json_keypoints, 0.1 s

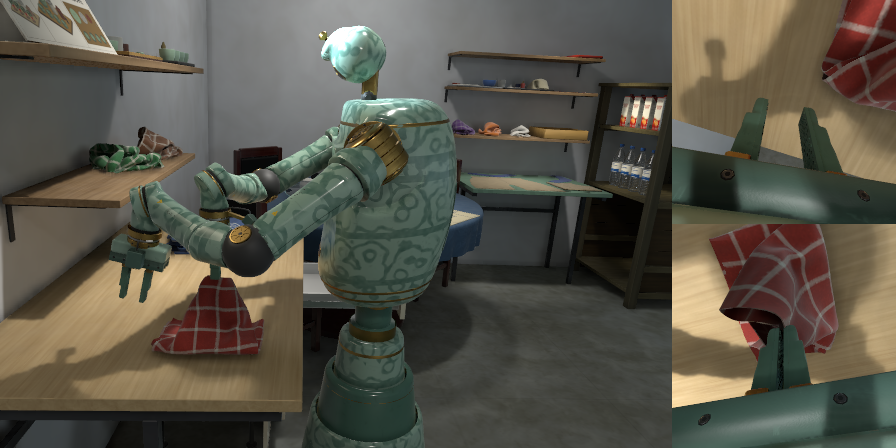R 388 130 970, 0 1 -100, 0 100 1, 2. L 548 207 945, 21 0 -98, -98 -1 -21, 31. Base. Camera 163 1241 1397, -4 -96 -26, -100 3 5
{"right": {"points": [387.8, 127.8, 1089.5, 387.7, 118.4, 969.4, 387.9, 140.8, 969.7]}, "left": {"points": [522.4, 207.4, 1062.3, 523.2, 206.9, 939.6, 573.0, 207.2, 950.5]}, "base": [0.0, 0.0, 0.000]}

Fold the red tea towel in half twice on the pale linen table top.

{"right": {"points": [387.7, 129.7, 1089.4, 387.6, 121.0, 969.3, 387.7, 141.2, 969.5]}, "left": {"points": [522.4, 209.1, 1061.9, 523.2, 208.3, 939.2, 573.0, 208.7, 950.1]}, "base": [0.0, 32.4, 0.000]}
